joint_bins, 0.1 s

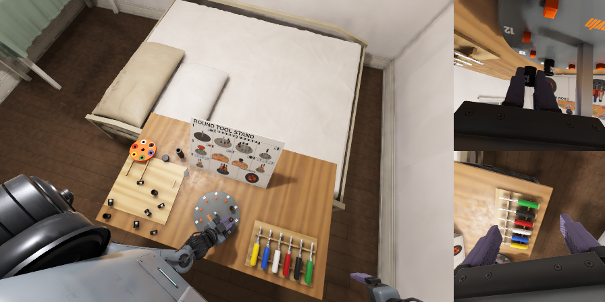R joints 79 83 -108 123 -66 -17 -7, 300 -400 318, 0 0 -100, -71 -71 0, 94. L joints -23 12 -54 79 38 -7 14, 232 39 67, 73 -19 -65, 24 97 0, 19. Torso joints 743. Base. Camera 204 34 1010, 29 22 -93, 61 -79 0

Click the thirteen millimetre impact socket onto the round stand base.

128 128 128 128 128 128 128 255 130 126 128 123 128 131 129 0 128 128 128 128
